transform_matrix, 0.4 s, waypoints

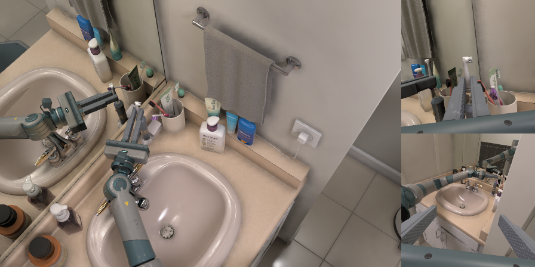R 335 -34 410, 18 91 -38, 98 -22 -5, 128. L 739 665 207, 95 -31 0, -31 -95 0, 10. Camera 22 527 1398, 46 -4 -89, -14 -99 -3
right matrix: 0.129 0.975 0.181 0.335 0.364 -0.216 0.906 -0.034 0.923 -0.051 -0.382 0.410; gripper: 0.128
left matrix: -0.002 -0.310 0.951 0.739 0.001 -0.951 -0.310 0.665 1.000 0.001 0.002 0.207; gripper: 0.010

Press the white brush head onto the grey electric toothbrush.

right matrix: 0.128 0.975 0.181 0.335 0.363 -0.216 0.907 -0.034 0.923 -0.051 -0.381 0.410
left matrix: -0.002 -0.310 0.951 0.741 0.001 -0.951 -0.310 0.665 1.000 0.000 0.002 0.200; gripper: 0.000
